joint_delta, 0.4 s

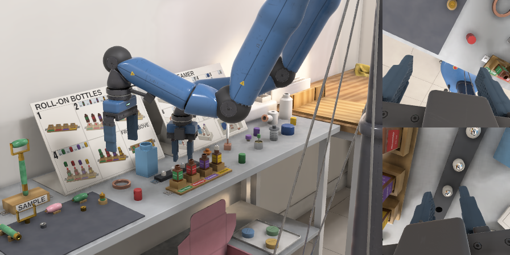R joints -25 20 65 0 -85 -79, 505 -13 47, 0 0 -100, 97 25 0, 38. L joints 12 18 97 0 -115 -12, 522 309 207, 0 0 -100, 0 -100 0, 94. Torso joints 818. Base. Camera -252 1427 681, 43 -85 -31, -90 -45 -1

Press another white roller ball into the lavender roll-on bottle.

R500504484500512500500 L500500500500500500500 B500500500
